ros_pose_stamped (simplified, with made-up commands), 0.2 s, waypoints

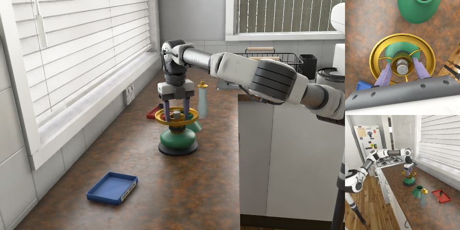R 739 -4 113, 0 0 -100, -88 -48 0, 55. Base. Camera 573 1006 513, 16 -92 -36, -99 -16 -4
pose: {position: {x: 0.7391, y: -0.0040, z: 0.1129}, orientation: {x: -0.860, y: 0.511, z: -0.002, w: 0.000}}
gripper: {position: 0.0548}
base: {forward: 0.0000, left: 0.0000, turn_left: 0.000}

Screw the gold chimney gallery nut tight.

pose: {position: {x: 0.7389, y: -0.0043, z: 0.1131}, orientation: {x: -0.847, y: 0.532, z: -0.002, w: 0.000}}
gripper: {position: 0.0416}
base: {forward: 0.0000, left: 0.0001, turn_left: 0.000}
